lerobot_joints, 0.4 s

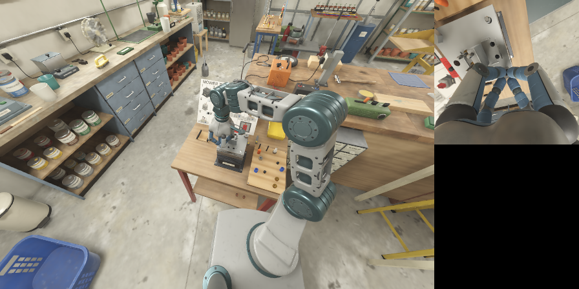R joints 30 -82 18 95 -1 67 -56, 447 226 191, 0 0 -100, -32 95 0, 11, tips 0 -15 157, 15 0 157, 0 15 157, -14 0 157. Torso joints 580. Base. Camera 13 175 748, 60 10 -80, 16 -99 0
{"j1.pos": 30.2, "j2.pos": -81.7, "j3.pos": 18.5, "j4.pos": 94.9, "j5.pos": -0.5, "j6.pos": 66.7, "j7.pos": -56.4, "grip.pos": 7, "thumb_x.pos": 0.0, "thumb_y.pos": -14.8, "thumb_z.pos": 157.4, "index_x.pos": 14.7, "index_y.pos": 0.0, "index_z.pos": 156.9, "middle_x.pos": 0.0, "middle_y.pos": 14.9, "middle_z.pos": 156.7, "ring_x.pos": -14.1, "ring_y.pos": 0.0, "ring_z.pos": 156.8, "t1.pos": 580.5, "forward.pos": 0.0, "left.pos": 0.0, "turn_left.pos": 0.0}

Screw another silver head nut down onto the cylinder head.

{"j1.pos": 30.1, "j2.pos": -81.9, "j3.pos": 18.8, "j4.pos": 96.3, "j5.pos": 0.3, "j6.pos": 64.7, "j7.pos": -73.2, "grip.pos": 7, "thumb_x.pos": 0.0, "thumb_y.pos": -15.2, "thumb_z.pos": 157.6, "index_x.pos": 15.7, "index_y.pos": 0.0, "index_z.pos": 157.3, "middle_x.pos": 0.0, "middle_y.pos": 15.8, "middle_z.pos": 157.0, "ring_x.pos": -15.0, "ring_y.pos": 0.0, "ring_z.pos": 157.1, "t1.pos": 580.4, "forward.pos": 0.0, "left.pos": 0.0, "turn_left.pos": 0.0}
